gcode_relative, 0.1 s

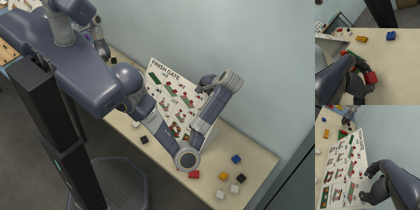R 403 -320 310, 0 0 -100, 50 87 0, 42, tips 15 18 124, 24 75 125, 6 75 125, -10 40 66, -22 39 59. L 382 363 46, 0 0 -100, 44 90 -1, 26, tips 15 -26 124, 24 -66 126, 6 -67 125, -10 -40 61, -20 -39 55. Base. Camera -324 -727 1328, 44 41 -80, 68 -73 -1

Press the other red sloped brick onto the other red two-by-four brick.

T2 G91 G1 X0.9 Y-15.7 Z5.1 A-0.5 B0.4 C3.6 S11.1
T2 M100 (ring) 0.0 0.0 -1.3
T2 M100 (little) -0.5 0.4 -0.9
